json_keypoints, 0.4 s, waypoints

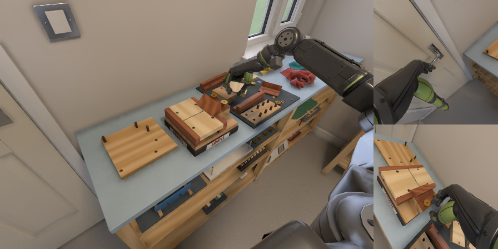R 503 -445 167, 6 3 -100, 79 61 7, 19, tips 15 30 124, 24 64 125, 6 64 125, -10 40 66, -21 39 60. L 480 327 318, 0 0 -100, -100 0 0, 96, tips 15 12 123, 21 -106 124, 4 -106 125, -13 -107 122, -28 -104 102. Base. Camera 95 -38 513, 65 -33 -69, -45 -89 0
{"right": {"points": [495.5, -449.1, 286.3, 488.0, -457.3, 165.3, 518.5, -433.5, 168.0], "thumb": [15.0, 30.1, 124.1], "index": [23.5, 63.7, 125.3], "middle": [6.2, 64.1, 124.8], "ring": [-9.5, 40.0, 65.9], "little": [-21.3, 39.3, 59.6]}, "left": {"points": [479.9, 326.6, 438.1, 421.8, 326.7, 318.1, 537.8, 326.8, 318.0], "thumb": [15.1, 12.0, 123.1], "index": [21.1, -105.7, 124.2], "middle": [4.0, -106.2, 125.3], "ring": [-12.5, -106.9, 121.5], "little": [-28.1, -104.4, 102.2]}, "base": [0.0, 0.0, 0.000]}

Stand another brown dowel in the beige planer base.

{"right": {"points": [457.8, -582.2, 207.0, 447.8, -589.1, 86.0, 481.4, -569.4, 88.4], "thumb": [15.1, 30.3, 124.2], "index": [23.5, 64.2, 125.3], "middle": [6.1, 64.7, 124.8], "ring": [-9.5, 40.0, 66.0], "little": [-21.1, 39.4, 59.0]}, "left": {"points": [479.8, 326.1, 438.2, 421.9, 326.2, 318.2, 537.9, 326.2, 318.2]}, "base": [-0.1, 0.2, 0.000]}
